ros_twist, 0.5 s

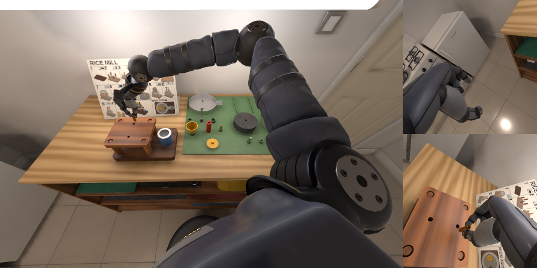R 605 -30 173, 2 2 -100, 75 66 3, 0, tips 15 36 124, 16 56 125, 7 45 63, -10 43 56, -22 42 51. L 301 501 200, 0 0 -100, -88 -48 0, 37, tips 15 -11 124, 15 -83 125, 6 -44 74, -10 -40 66, -21 -39 60. Base. Head -34 52. Camera 113 -41 553, 52 -35 -78, -56 -83 0

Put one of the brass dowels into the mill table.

right_twist: {linear: {x: 0.015, y: 0.020, z: -0.016}, angular: {x: 0.00, y: 0.00, z: 0.00}}
right_gripper: {position: 0.000}
right_thumb: {thumb_x: 0.000, thumb_y: 0.000, thumb_z: 0.000}
right_index: {index_x: 0.000, index_y: 0.000, index_z: 0.000}
right_middle: {middle_x: 0.000, middle_y: 0.000, middle_z: 0.000}
right_ring: {ring_x: 0.000, ring_y: 0.000, ring_z: 0.000}
right_little: {little_x: 0.000, little_y: 0.000, little_z: 0.000}
left_twist: {linear: {x: 0.000, y: 0.000, z: 0.000}, angular: {x: 0.00, y: 0.00, z: 0.00}}
left_gripper: {position: 0.037}
left_thumb: {thumb_x: 0.000, thumb_y: 0.000, thumb_z: 0.000}
left_index: {index_x: 0.000, index_y: 0.000, index_z: 0.000}
left_middle: {middle_x: 0.000, middle_y: 0.000, middle_z: 0.000}
left_ring: {ring_x: 0.000, ring_y: 0.000, ring_z: 0.000}
left_little: {little_x: 0.000, little_y: 0.000, little_z: 0.000}
cmd_vel: {linear: {x: 0.000, y: 0.000}, angular: {z: 0.000}}
head: {pan: 0.00, tilt: 0.00}
